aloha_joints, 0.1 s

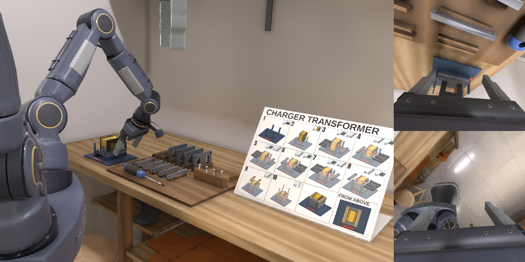R joints -92 14 -98 69 -6 111 -9, 346 -280 481, 0 0 -100, 0 -100 0, 110. L joints 30 30 -9 103 -55 57 -37, 295 532 65, -38 37 -85, -65 -76 -3, 101. Torso joints 526. Base. Camera 260 -889 493, 20 95 -25, 98 -20 3
[0.519, 0.515, -0.149, 1.802, -0.960, 0.990, -0.650, 0.92, -1.608, 0.247, -1.718, 1.200, -0.110, 1.938, -0.152, 1.00, 0.526, 0.000, 0.000, 0.000]

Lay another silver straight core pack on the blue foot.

[0.510, 0.509, -0.133, 1.737, -0.787, 1.052, -0.510, 1.00, -1.610, 0.247, -1.720, 1.200, -0.110, 1.938, -0.152, 1.00, 0.526, 0.000, 0.000, 0.000]
